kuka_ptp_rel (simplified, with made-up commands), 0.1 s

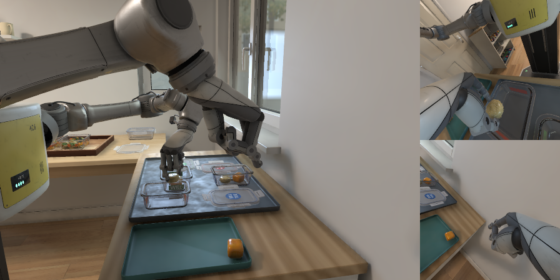R joints 78 84 -50 109 90 -74 30, 644 -356 268, 0 0 -100, 95 30 0, 0, tips 27 85 103, 31 114 134, 5 43 70, -11 40 63. L joints 82 53 -62 109 126 -73 -53, 531 63 108, 0 -1 -100, 55 84 -1, 25, tips 14 -22 134, 16 -79 135, 7 -47 73, -11 -45 64. Torso joints 561. Base. Camera 578 -747 402, 9 97 -22, 100 -9 0

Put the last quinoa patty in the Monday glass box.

L: PTP_REL {A1 -0.12, A2 0.00, A3 0.15, A4 -0.19, A5 0.15, A6 -0.23, A7 -0.50}
L: GRIP(10.4)
